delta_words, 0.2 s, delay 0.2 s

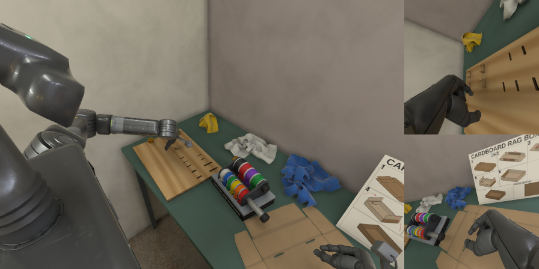R 289 561 247, -52 62 59, 84 26 48, 3, tips 15 34 124, 16 60 126, 6 44 75, -10 40 66, -21 39 59. L -178 650 791, -41 90 17, -36 1 -93, 23, tips 15 -20 125, 15 -73 126, 6 -43 74, -10 -40 66, -21 -39 60. Base. Camera 741, -2 60 80, 100 3 0

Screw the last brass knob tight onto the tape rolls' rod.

R left 40 down 55 away 69 tipaway 4 cw 1 tipright 1 open 1t500500500i500500500m500500500r500500501l500500500 L left 92 down 19 away 89 tipaway 1 ccw 6 tipleft 3 open 1t499501500i499499500m500500501r499500500l501501500 B500500500
